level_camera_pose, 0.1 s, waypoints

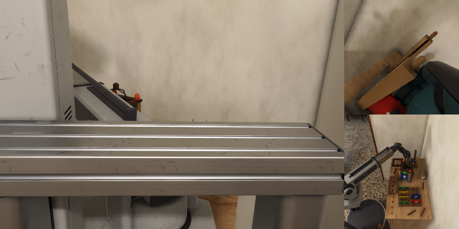R -410 433 1214, 3 100 -2, 0 2 100, 14, tips 16 33 122, 22 64 122, 6 62 123, -8 31 75, -18 31 66. Base. Camera 1492, 1 33 95, 100 -3 0
R398608553503600498500502600014t500500500i500500500m500500500r500500500l500500500 B500500500

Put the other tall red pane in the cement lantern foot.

R398606553503600498500502600020t500496500i501505501m500504500r499500501l500501503
